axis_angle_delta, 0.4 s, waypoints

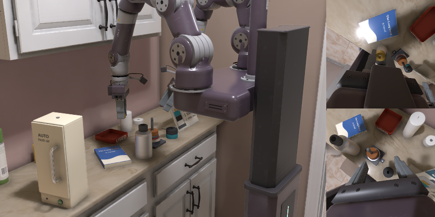R 403 -116 158, 36 42 -83, 76 -65 0, 75. L 418 132 179, -1 0 -100, 54 -84 -1, 27. Base. Camera -566 1116 614, 60 -75 -29, -79 -62 -1

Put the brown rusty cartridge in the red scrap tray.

right position: 1.2 7.4 -1.5; rotation: -0.11 0.10 0.99 8.2
left position: 0.1 0.1 0.0; rotation: -0.89 -0.45 -0.09 0.1; gripper: 2.2
base: 0.0 0.0 0.0
